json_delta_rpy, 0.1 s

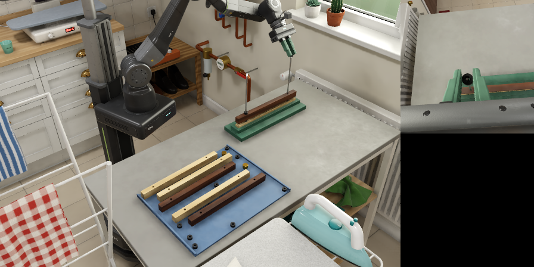R 592 437 301, 63 -21 -75, -32 -95 0, 17. Base. Camera 1261 -1156 1146, -48 64 -60, 82 57 -4

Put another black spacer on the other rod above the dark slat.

{"arm": {"position": {"x": 0.1, "y": -0.1, "z": -20.1}, "grip": 0.00}}
